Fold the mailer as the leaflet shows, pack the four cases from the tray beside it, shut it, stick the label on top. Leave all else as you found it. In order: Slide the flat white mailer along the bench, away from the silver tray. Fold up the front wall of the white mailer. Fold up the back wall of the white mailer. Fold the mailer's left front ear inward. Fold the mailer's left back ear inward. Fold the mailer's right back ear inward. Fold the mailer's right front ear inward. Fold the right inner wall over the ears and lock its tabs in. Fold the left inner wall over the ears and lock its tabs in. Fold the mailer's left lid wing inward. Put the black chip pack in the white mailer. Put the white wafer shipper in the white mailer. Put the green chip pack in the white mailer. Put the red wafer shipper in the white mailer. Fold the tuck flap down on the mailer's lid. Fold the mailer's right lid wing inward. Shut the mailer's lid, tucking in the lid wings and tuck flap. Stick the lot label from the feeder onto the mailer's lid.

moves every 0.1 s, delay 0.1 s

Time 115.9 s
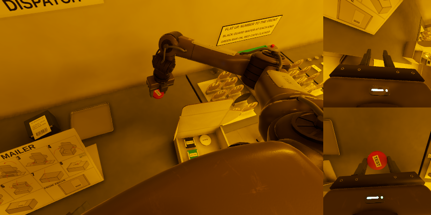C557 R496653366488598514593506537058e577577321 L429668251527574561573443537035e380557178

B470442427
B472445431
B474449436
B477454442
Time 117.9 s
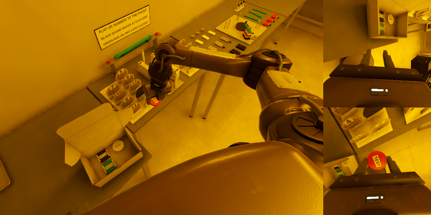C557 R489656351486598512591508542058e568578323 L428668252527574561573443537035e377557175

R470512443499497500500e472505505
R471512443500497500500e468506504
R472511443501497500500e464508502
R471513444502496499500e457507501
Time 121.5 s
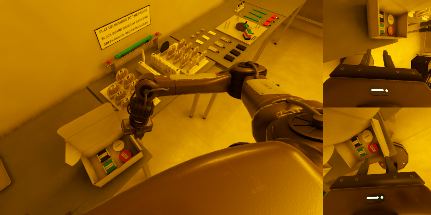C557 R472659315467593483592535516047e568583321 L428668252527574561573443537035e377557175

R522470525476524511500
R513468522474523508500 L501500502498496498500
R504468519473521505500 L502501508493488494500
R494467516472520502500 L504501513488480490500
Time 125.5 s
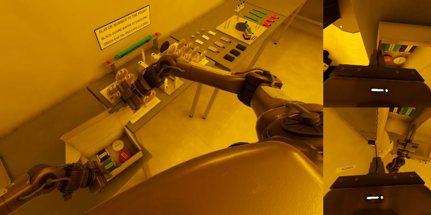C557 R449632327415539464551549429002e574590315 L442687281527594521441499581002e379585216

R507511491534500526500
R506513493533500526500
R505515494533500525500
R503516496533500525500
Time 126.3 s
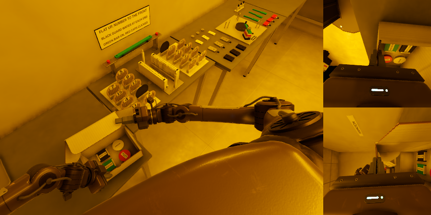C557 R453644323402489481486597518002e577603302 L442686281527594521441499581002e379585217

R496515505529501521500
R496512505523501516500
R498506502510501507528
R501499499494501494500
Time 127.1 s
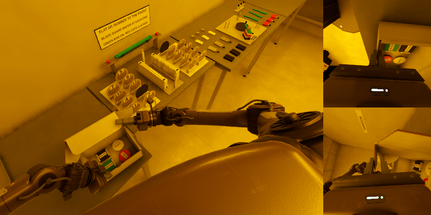C557 R452643323402495482493599509030e579601302 L442686281528594521441499581002e379585216

R500484500468500476500e515480509
R499487501475500481500
R498492502483500487500
hold
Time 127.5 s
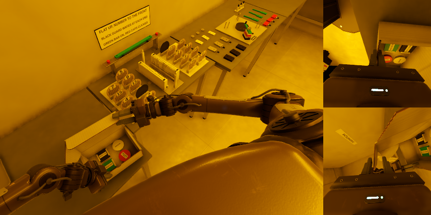C557 R452638323403516480522593470030e583595305 L442687281528594521441499581002e379585216

R500499500499500499500
hold
hold
R513497502
R527495507501500500494
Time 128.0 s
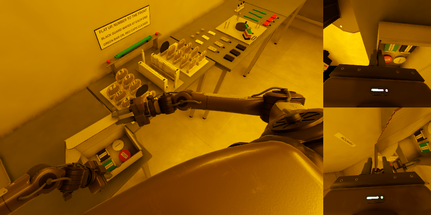C557 R453637323403517480523592469030e585593304 L442687281528594521441500581002e379585216

R535498517507501499500
R536503526515502498482
R533508536523504497500
R529513543528505495480
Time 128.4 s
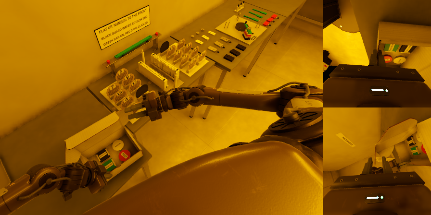C557 R468638332404523486525595484013e594585303 L442687281528594521441500581002e379585216

R528515546531505495500
R524517542529505495500
R506533528517503497500
R485547511506501499500
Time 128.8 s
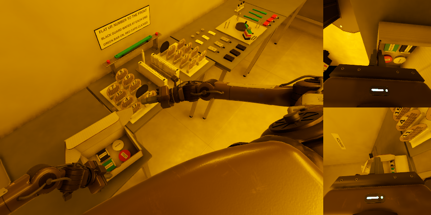C557 R480646351406533505533592522000e594584304 L442687281528594521441499581002e379585216

R465544501
R457531496
R474516484
R497504473
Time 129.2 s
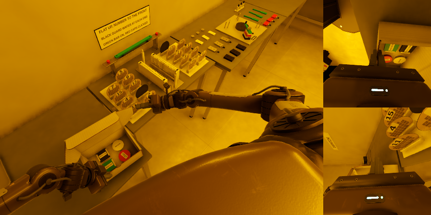C557 R465662352406532506533591524000e581596305 L442687281528594521441500581002e379585216

R507499466
R505498463
R497499464
R490499468
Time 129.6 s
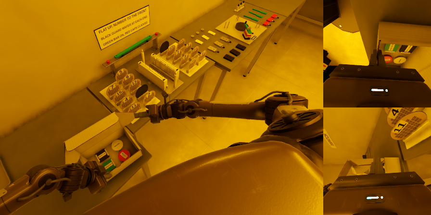C557 R467663338406533507534591524000e586595301 L441687281527594521440499580002e378585216

R485499474
R481499479
R478499483
R477499488
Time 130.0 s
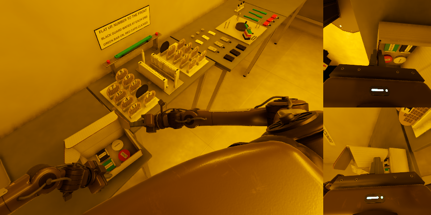C557 R460663328406533506533591524000e584599299 L442687281527594521440499580002e379585216

R479499493e486507504
R484500496
R491500498
hold
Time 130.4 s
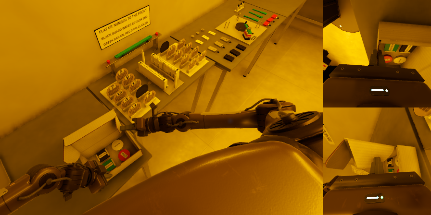C557 R452663326406533506533591524000e580601300 L442687281527594521440499580002e379585216

hold
hold
R519499506 L501504497499501500532
R536499512 L501501497
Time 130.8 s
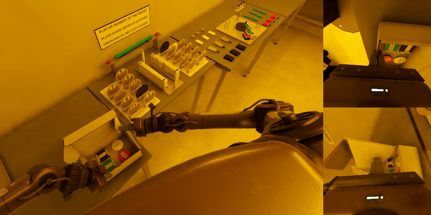C557 R453663326406533506533591524000e582600300 L442687281527594521440499580002e379585216

R541496516 L501500497
R539493516500498498500 L501496497
R532493510503492485500 L496483495500501500500
R524494503505485472500 L489471492501503501500
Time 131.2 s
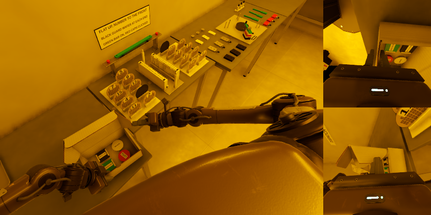C557 R471661332407537504537589525000e592588302 L442685280528594520441500581032e378584214

R520494502507482466500 L476468485503513505490
R517494504508482463500 L463470480505523509478
R505494509509486462500 L456473477506530511500e490467473
R492493514510490463500 L454477478506533512472e493469472
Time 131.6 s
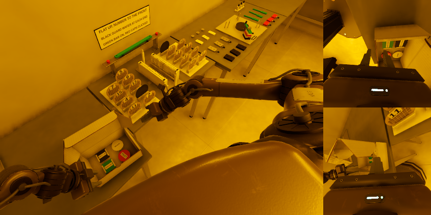C557 R479659334439578490567558546000e583580314 L429671274523595520463490592033e373571203

R486492517511493467500 L455480485506535512500e496475475
R485492515510495474500 L459482493506536512488
R491495508506498485500 L465483504506536512500
L470485514505536512500
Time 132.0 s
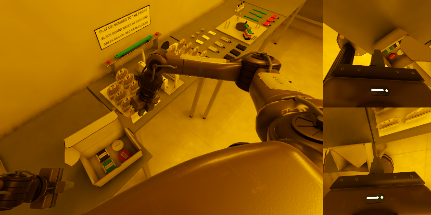C557 R474656341478598498580519557000e560578325 L411663269516597519518479596000e373562194

R502499499 L475487523504536512500
L478488529504535511500
L481490527503531509500
L485493520502523507500
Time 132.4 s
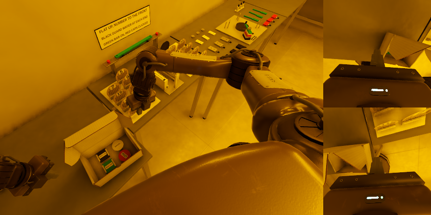C557 R474656341480598499580517557000e558578325 L398657280510598519568480571000e371562202

L492496510502512505500
L498499501501504502500
hold
hold
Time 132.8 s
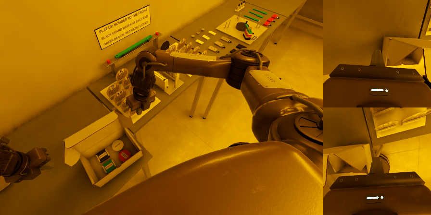C557 R474656341480598499580517557000e559578325 L396656284508598519580482558000e371561204

hold
hold
R500500500 L501499500
R501500500
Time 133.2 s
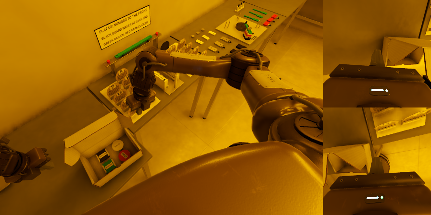C557 R474656341480598499580517557000e559578325 L395656284508598519580483558000e371562204

hold
hold
hold
R491498494500499500500e489495504 L509499506
R481497489e480491506 L517498512500499500500e500501521
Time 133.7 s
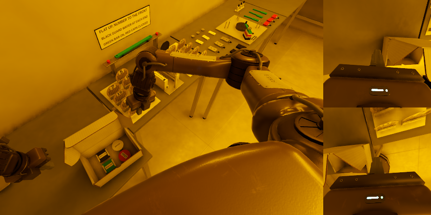C557 R473656341480598499580517557000e557577326 L396656284508598519579483558000e371562205

R476497486500499500500e476495504 L520498516
R476499484500499500500 L522499517500499500500
R478502482500499500500 L524502515
R482507481 L523506512
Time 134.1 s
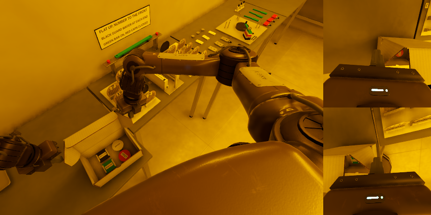C557 R462655334480598498579517559000e547577327 L405656291508598519579482559000e372563215

R490515483 L518513505
R499521487 L513518497
R507519486501500501500 L513518490
R511514485503501503500 L514516484
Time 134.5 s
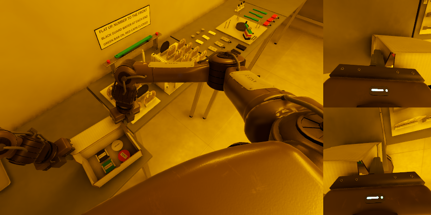C557 R459662328480598498579517559000e546581325 L412662292507598519579483559000e373567218

R513513485506502505500 L516514481
R512513486509502507500 L518512479
R510514488512502510500 L518513479
R507515492515503512500 L516515480
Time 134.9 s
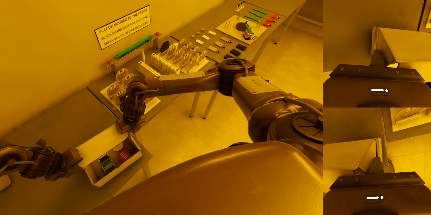C557 R463668322472595509579517559000e558585322 L418668284507598519579482559000e373570215

R507516494516503512500 L514517481
R507516496515503511500 L512519482
R506514498512503509500 L508517485
R505512499508502507500 L505513488
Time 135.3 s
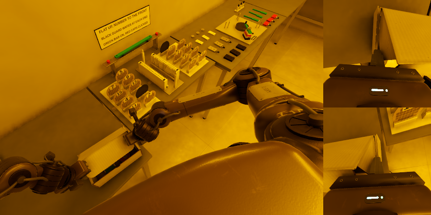C557 R465675320458585532579517559000e567588319 L424675276507598519579483559000e374573212

R504509500505501504500 L502508493
R502506500
R501505501 L500498500
R501507501 L500493499
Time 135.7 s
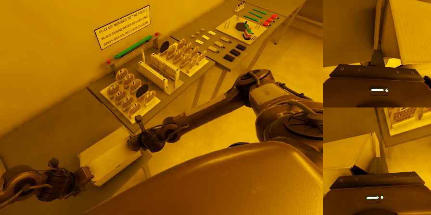C557 R466678319454580537579518559000e568589318 L425678274507598519579483559000e374574212

L495478496500499500500
L490462493499496499515e494479486
L490457494498486498500e494478488
L493460498497475497532
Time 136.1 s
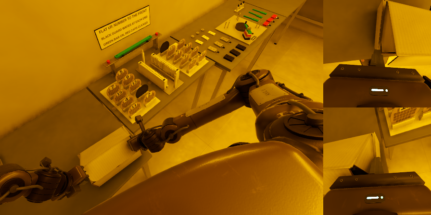C557 R466678320453580538578518559000e568589318 L422666273507598519575482564000e372567207

L496463501496467495500
L498465503495464495533
L500468505495463495500
L506472509496462495524
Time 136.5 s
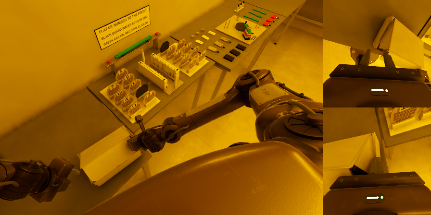C557 R466677320453580538578518559000e568589319 L420650273505599516534483593049e371563208

L520482518496463495500e502494540
Re498504497 L533492528495464495525e506488562
L542498535495464495500e514483573
L546502536496465495517e524485572
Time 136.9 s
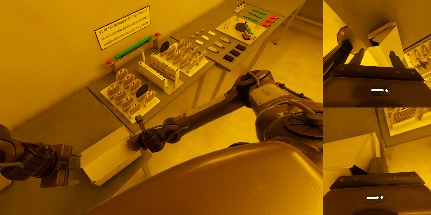C557 R466678320453580538578518559000e568589318 L430644283505599512477489597088e375558232

L541502531497470496500e525487558
L532501523497477497500e521492541
L517500512499487498500e513497521
L505500503e503500505
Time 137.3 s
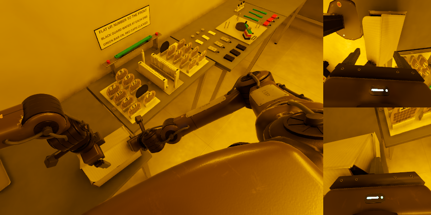C557 R466678319453580538578518559000e568589317 L446645294505599509441496580099e384554250

L500500499
hold
hold
hold
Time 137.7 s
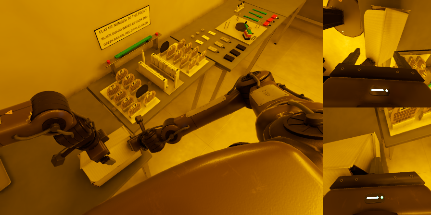C557 R466678320453580538578518559000e568589317 L447645294506599510439496579099e384555250

L499499499
hold
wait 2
L500514501500500500491
L500528502501500501481
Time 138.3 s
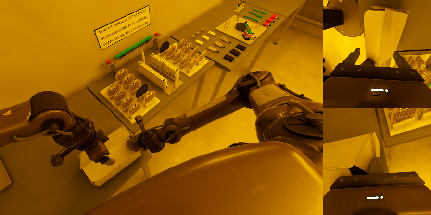C557 R466678320453580538578518559000e568589318 L447645295506599510439496580099e384556250

L501533502501499501500
L501532503502499501474
L499526503507499505500
L498519503511499509494
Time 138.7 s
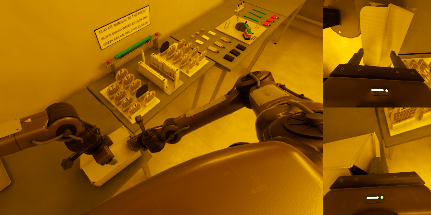C557 R466678319453580538578518559000e568589317 L447660296503599513439492579073e386564251

L498512503510499508500
L497509503508499506494
L496507504507499505500e504502504
L496506504505499504496
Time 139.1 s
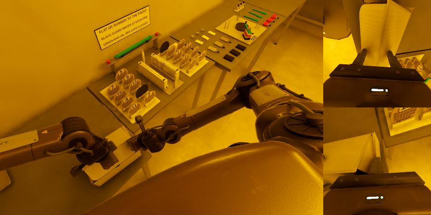C557 R466678320453580538578518559000e568589318 L446665297492596527440474575062e388566254

L497505504505499504500
L498504502505499504500
hold
hold
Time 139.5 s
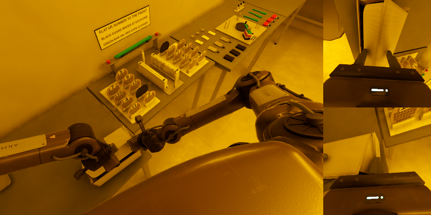C557 R466678320453580538578518559000e568589318 L445667298486593533440466572058e390568255

L499500501501500500500
hold
hold
L500505500501500501500
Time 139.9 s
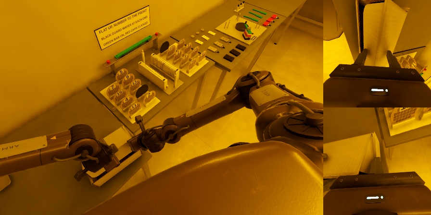C557 R466678320453580538578518559000e568589318 L445667299487593534440465572058e390568255

L501510498502500502500
L502513497503500503500
L504514496503500503500
L509509489502500501500
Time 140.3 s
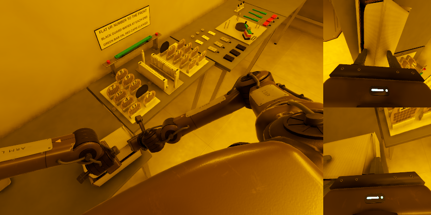C557 R466678320453580538578518559000e568589318 L445671298483591537441461571058e392572256

L514503483
L511509486e506508503
L506519493e505507503
L502524497e505508501
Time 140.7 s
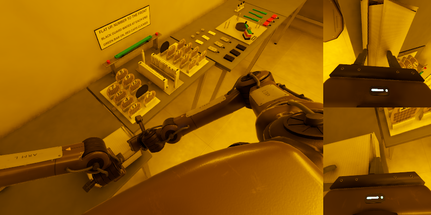C557 R466677320453580537578518559000e568589318 L449674293483591539442459570058e394575256

L500522499e505507501
L499517500e504504502
L499511500
L500507499
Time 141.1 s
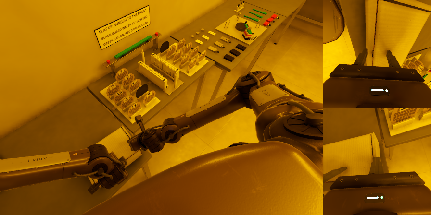C557 R466678320453580538578518559000e568589318 L450682293483591539442459570058e396577257

hold
hold
L501491496
R502504500 L501475492498501499496
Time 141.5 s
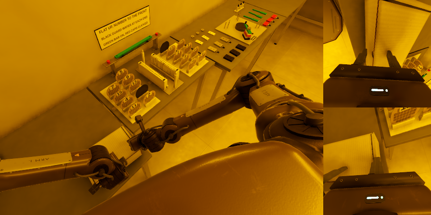C557 R466678320453580538578518559000e568589318 L449682293482590539442458570058e395578257

R503490502499501499500 L492466491498509502500
R507476507497504501510 L481467489496518506492e480465494
R518472524490512508508 L470473488495526509500
R532479541482521515510 L463480489494532511488e470465468
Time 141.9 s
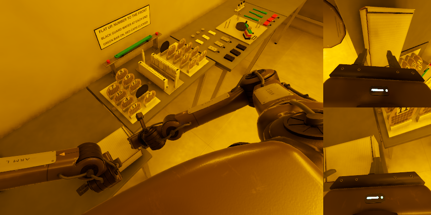C557 R468671322453580536581523554000e576585316 L444669288484591538459459581050e388564252

R539483550479526518500 L460483489494534512500e466478449
R540485552478527518509 L460485489494534512497e469488440
R540485553477527518500 L465488491495529511500e479496446
R540484553477527518513 L473491494496522508500e488495462
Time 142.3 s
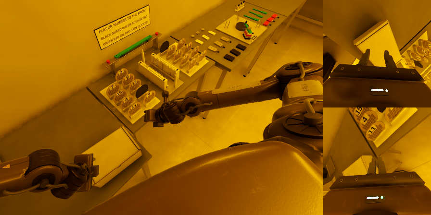C557 R486664344444577531582556508013e593573310 L426661284487592538511464593042e374557228

R540484553478527518500 L485495496498513505500e496495481
R539485551478527518500 L497498499
R534487544481523515500
R526490533486517511500
